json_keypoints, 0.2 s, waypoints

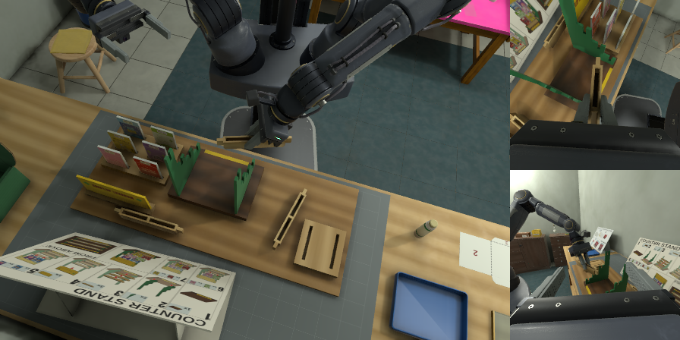R 300 -339 311, 62 78 -7, 79 -61 10, 110. L 442 -92 158, 5 -51 -86, -99 -10 0, 17. Base. Camera 914 -93 874, -48 2 -88, -4 100 5
{"right": {"points": [226.3, -432.6, 318.9, 249.3, -298.9, 304.3, 351.5, -378.3, 316.9]}, "left": {"points": [435.6, -31.0, 261.4, 423.4, -93.8, 158.1, 460.6, -89.9, 158.2]}, "base": [0.0, 0.0, 0.000]}

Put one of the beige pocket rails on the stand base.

{"right": {"points": [226.6, -432.6, 318.9, 249.5, -298.8, 304.2, 351.7, -378.2, 316.9]}, "left": {"points": [436.3, -66.5, 229.4, 422.6, -127.4, 126.5, 442.6, -128.7, 126.5]}, "base": [-0.1, -0.1, 0.000]}
